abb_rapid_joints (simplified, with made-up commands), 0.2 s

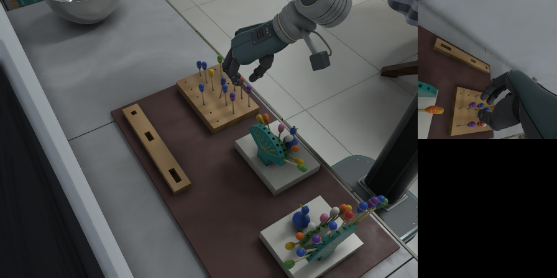R joints 107 41 -106 115 62 -98 93, 531 -161 1039, -6 -23 -97, 90 -44 4, 16, tips 15 31 125, 24 62 125, 6 62 125, -10 40 66, -21 39 60. Torso joints 700. Base. Camera 905 301 1585, -32 -52 -79, -85 53 0
MoveAbsJ [107.4,41.1,-105.8,114.7,62.1,-98.2,92.9], v10, fine, tool0;
g_MoveTo 16.1;
Set_thumb [14.8,31.1,124.5];
Set_index [23.6,62.5,125.1];
Set_middle [6.2,61.9,125.2];
Set_ring [-10.0,40.4,65.8];
Set_little [-21.2,39.2,59.7];
Set_torso [700.0];
Set_base [0.0,0.0,0.0];

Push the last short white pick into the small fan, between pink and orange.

MoveAbsJ [106.4,47.5,-105.1,118.3,61.0,-96.8,96.2], v150, fine, tool0;
g_MoveTo 16.3;
Set_thumb [14.8,31.4,124.9];
Set_index [24.1,62.1,125.6];
Set_middle [6.2,62.1,125.2];
Set_ring [-10.1,40.8,65.8];
Set_little [-20.6,39.2,59.2];
